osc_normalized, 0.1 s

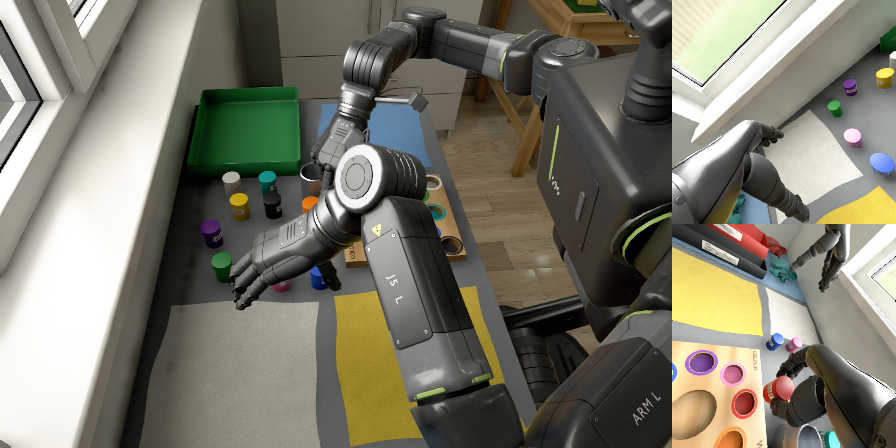R 451 -116 97, 0 0 -100, 50 86 0, 27, tips 15 25 124, 24 68 125, 6 68 125, -10 43 56, -22 42 51. L 529 143 177, 0 0 -100, -100 0 0, 96, tips 15 12 123, 21 -106 124, 4 -106 125, -13 -107 122, -28 -104 102. Base. Camera 476 502 687, -1 -67 -74, -100 1 0

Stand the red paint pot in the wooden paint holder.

[-0.060, -0.015, -0.035, 0.000, 0.000, 0.000, 0.73, 0.000, 0.000, 0.000, 0.000, 0.000, 0.000, 0.000, 0.000, 0.000, 0.000, 0.000, 0.000, 0.000, 0.000, 0.000, 0.000, 0.000, 0.000, 0.000, 0.000, 0.000, -1.00, 0.000, 0.000, 0.000, 0.000, 0.000, 0.000, 0.000, 0.000, 0.000, 0.000, 0.000, 0.000, 0.000, 0.000, 0.000, 0.000, 0.000, 0.000]
